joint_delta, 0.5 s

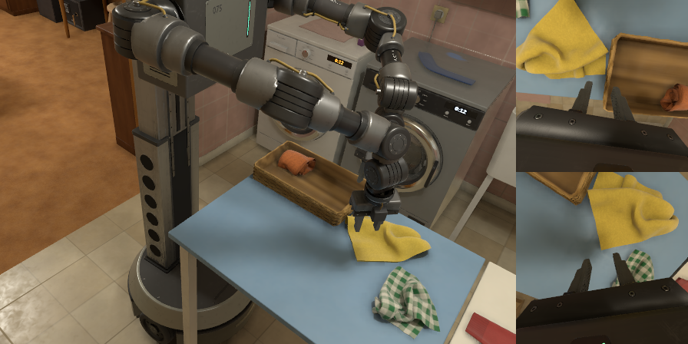R joints 86 -1 -121 48 -56 23 19, 635 -60 137, -2 16 -99, 78 62 9, 40. L joints 85 11 -109 74 -68 2 53, 567 112 137, -1 -4 -100, -98 20 1, 35. Torso joints 860. Base. Camera 769 -894 903, -39 68 -62, 83 55 9

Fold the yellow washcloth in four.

R490463483442501527492500 L484480514423501506556500
